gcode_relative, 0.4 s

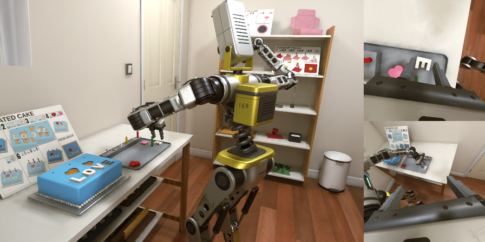R 303 -279 486, 40 67 -62, 83 -55 -5, 110. L 499 95 54, 14 -36 -92, -93 -38 0, 45. Base. Camera -621 931 527, 71 -65 -26, -67 -74 4

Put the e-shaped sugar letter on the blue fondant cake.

T2 G91 G1 X0.1 Y-0.1 Z-2.9 A-0.1 B0.0 C-0.3 S45.0
